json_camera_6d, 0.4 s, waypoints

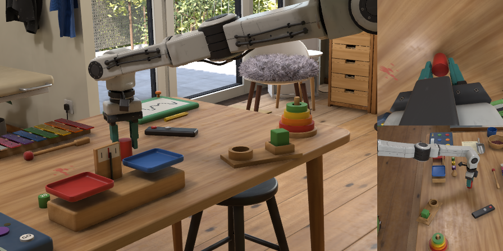R -171 52 1693, 4 96 28, 93 -13 33, 42. Camera 549, -4 -96 -27
{"arm": {"position": [-0.171, 0.052, 1.693], "rotation": [-0.354, -0.245, 0.903, 0.935, -0.130, 0.331], "gripper": 0.042}}

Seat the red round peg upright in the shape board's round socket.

{"arm": {"position": [-0.171, 0.052, 1.694], "rotation": [-0.353, -0.244, 0.903, 0.935, -0.131, 0.330], "gripper": 0.027}}
